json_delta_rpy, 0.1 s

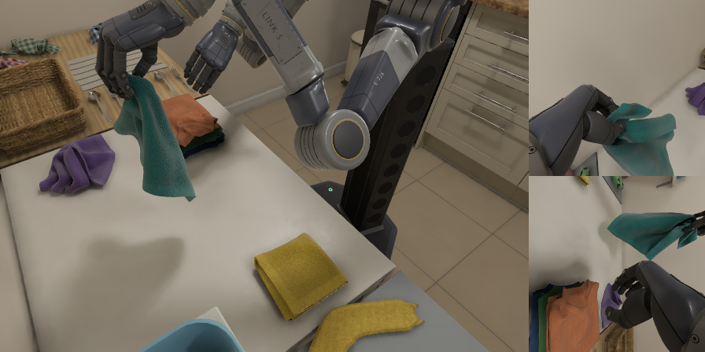R 450 -36 982, 51 -27 -82, 47 88 0, 30, tips 15 24 124, 21 69 126, 4 69 125, -13 70 122, -28 72 109. L 602 193 1134, 31 3 -95, -95 -8 -31, 1, tips 18 -42 122, 21 -59 126, 2 -56 126, -13 -50 122, -27 -51 109. Base. Camera 557 718 1415, -23 -66 -71, -94 33 0

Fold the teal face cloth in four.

{"right": {"grip": 0.32}, "left": {"grip": 0.00, "middle": {"middle_x": 0.0, "middle_y": 0.9, "middle_z": 0.2}}, "base": {"forward": -19.3, "left": 17.5, "turn_left": -2.2}}
